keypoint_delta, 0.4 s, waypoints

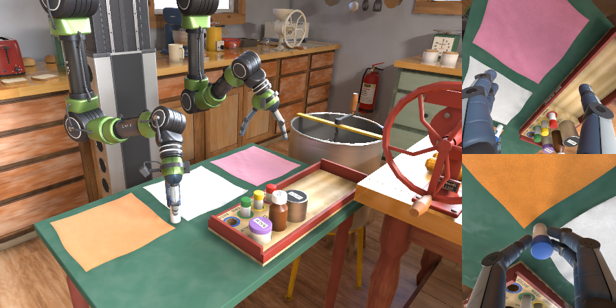R -147 530 818, 0 100 0, -23 0 97, 22, tips 0 -18 146, 12 21 146, -12 21 147. L 119 419 1109, 0 100 0, 96 0 -29, 126, tips 0 75 145, 12 -74 147, -12 -74 147. Base. Camera 582, 1 41 91, 100 -2 0

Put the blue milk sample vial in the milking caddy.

R500500500496500516504500484t500510497i500496499m500493498 L500500500 B500500500
